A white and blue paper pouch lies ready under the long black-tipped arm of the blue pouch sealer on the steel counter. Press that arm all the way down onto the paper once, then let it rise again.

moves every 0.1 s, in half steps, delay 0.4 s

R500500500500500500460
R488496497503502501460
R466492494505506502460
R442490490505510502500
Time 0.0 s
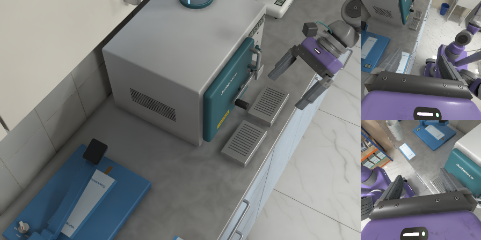C554 R556703412435566463452502588094e628670368 L505692300532559574591501459094e556670233

R423490489508514503460
R410494484511516504460
R401496484512516503460
R396500484512516503460
R395506485512516505472
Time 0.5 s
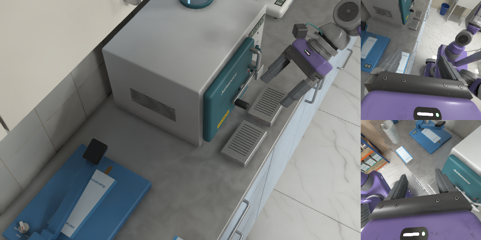C554 R547702411433567468456499590064e628670367 L505692300532559574591501459094e556670233

R395512485512516505500
R395516485511516504500
R396520484511516504500
R397524486511514504500
R398528487510512502500
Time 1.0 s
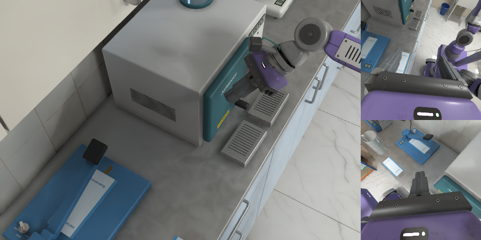C554 R521702407427567485470488595000e623670369 L505692300532559574591501459094e556670233

R398532487508512503500
R398534487508512503500
R401536488508512503500
R403540487506510504500
R403544489504508503500
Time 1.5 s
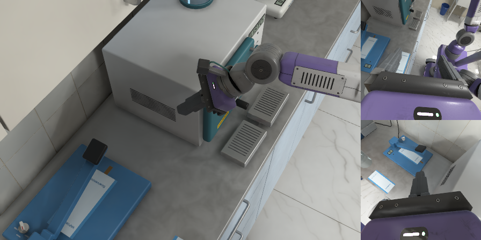C554 R493708403425566500482479596000e608673374 L505692300532559574591501459094e557670233

R403546489
R406548490
R409552491502502499500
R410554493
R420552495501502502500
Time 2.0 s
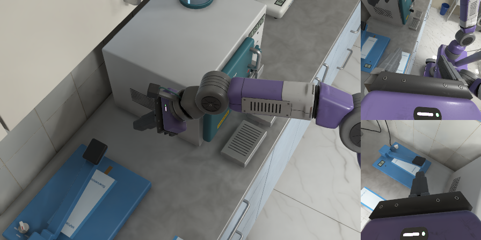C554 R467718399424564510491474596000e586680374 L505692300532559574591502459094e557670233

R435546498
R449536500
R462528501
R478518500
R491508500
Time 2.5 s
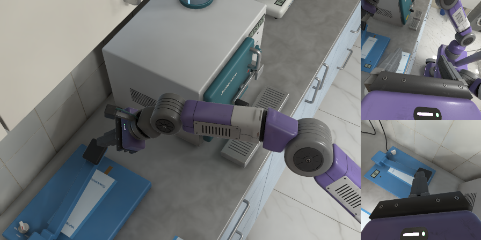C554 R444731397424564511492474596000e562696371 L505692300532559574591501459094e557670233

hold
hold
R499502503
R496514506
R496528511
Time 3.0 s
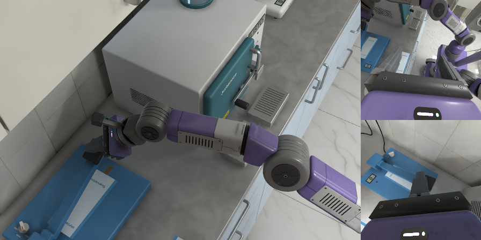C554 R437736397424564511492474596000e553708368 L505692300532559574591501459094e556670233

R499536516
R503542516
R509554518
R514570520
R515594526
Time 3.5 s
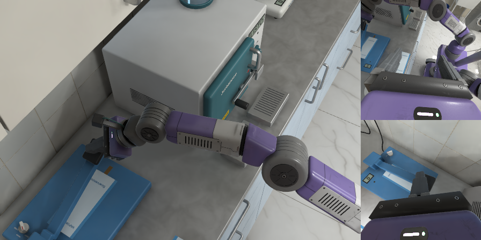C554 R436740398423563511492474596000e552710369 L505692300532559574591501459094e556670234

R514602524
R511604517e501530524
R509598509
R505590506
R504578503
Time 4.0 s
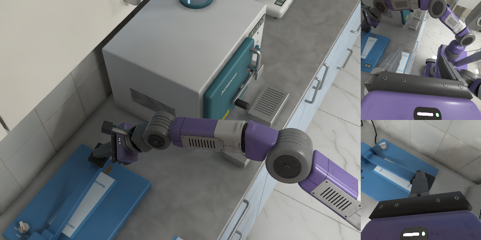C554 R438754403422562511493473596000e555710374 L506692300532559574591502459094e556670233

R503568501
R504560500
hold
hold
hold
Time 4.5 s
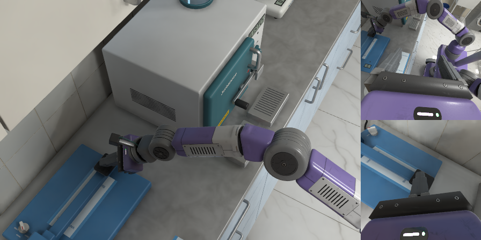C554 R439768404421560512493473596000e555715378 L506692300532559574591502459094e556670234

R504558498
R504554498
R504540498
R504522498
R501494497
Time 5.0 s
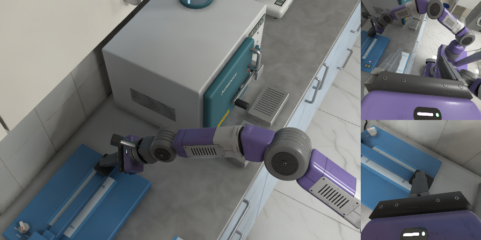C554 R439768405420559512494472596000e555715378 L506692299532559574591502459094e556670234

R500468496
R498454492
R496450491
R492448488
R491450486
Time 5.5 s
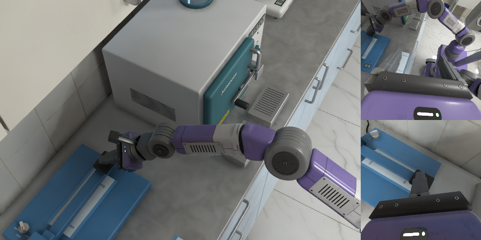C554 R439763404421561512493473596000e555713377 L506692300532559574591502459094e556671234

R492454484
R495462485
R506468486
R514458482
R514472489
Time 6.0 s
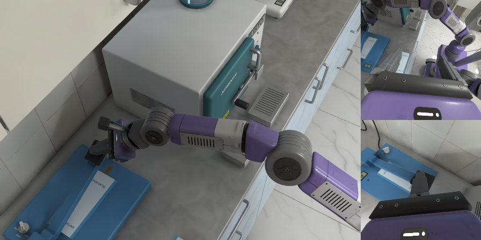C554 R437744400422562511492473596000e554709372 L506692300532559574591502459094e556670234

R507490496
hold
hold
R518490496500500496540
R537482493498500492540
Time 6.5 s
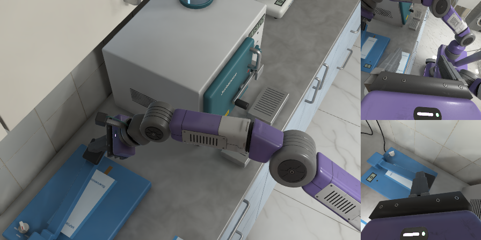C554 R439736397423563511492473596000e555705369 L506692300532559574591502459094e556670234

R556476492498500487540e543448510
R571480490498500483540
R583482488498500477540
R589486486495500471540
R582488486495500471540
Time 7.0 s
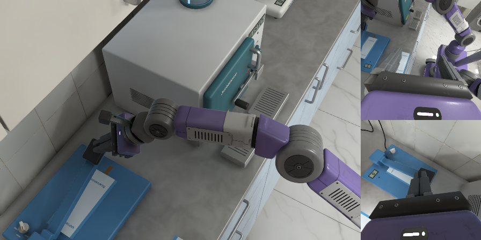C554 R444734396426567511491474596013e558701369 L505692300532559574591501459094e556670234

R573492491497500475530
R556496492497500479500
R539498494497500486500
R521500497498500492500
hold
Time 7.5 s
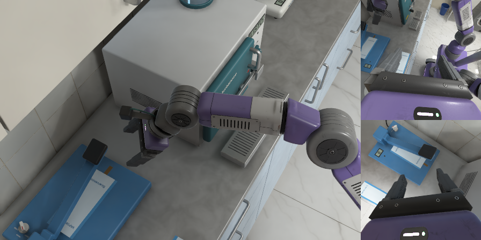C554 R465730393442581509486480597085e571687370 L505692300532559574591501459094e556670234

hold
hold
hold
hold
hold
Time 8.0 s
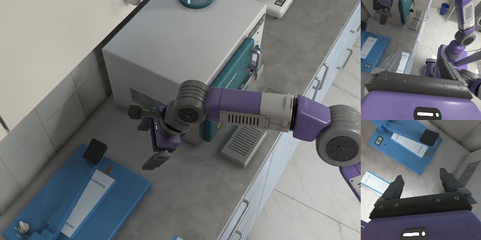C554 R473729392450586508485482597093e575684369 L505692300532559574591501459094e556670233

hold
hold
hold
hold
hold
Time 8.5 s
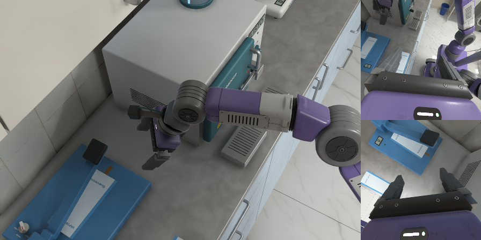C554 R473729392450586508485482597093e575684369 L505692300532559574591501459094e557670233

hold
hold
hold
hold
hold
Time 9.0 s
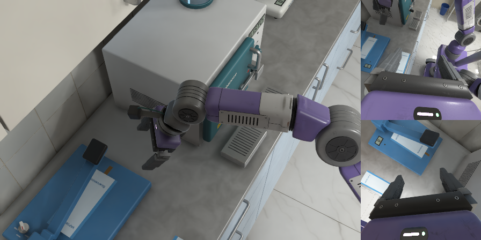C554 R473729392450586508485482597093e575684369 L505692300532559574591501459094e557670233

done
